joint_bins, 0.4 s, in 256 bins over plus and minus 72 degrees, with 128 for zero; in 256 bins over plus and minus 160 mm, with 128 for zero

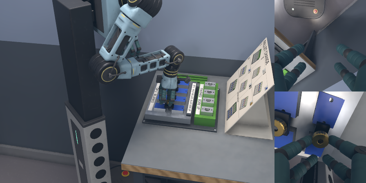R joints -41 -6 -2 131 -2 -96 115, 189 -203 51, -12 7 -99, -46 -89 0, 22, tips 19 -19 131, 19 20 131, -19 11 129, -19 -12 129. L joints -15 43 -33 136 24 -97 -35, 242 182 104, 0 0 -100, -8 100 0, 52, tips 19 34 131, 19 -34 131, -19 -34 131, -19 34 131. Torso joints 939. Base. Camera -548 -1219 922, 42 72 -55, 85 -52 -3

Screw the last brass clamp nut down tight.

131 148 119 127 134 125 101 57 128 122 129 129 136 130 128 130 128 128 126 128 128 128 128 128 128 128 128 118 128 128 128 128 128 128 128 128 128 128 128 128 127 128 128 128
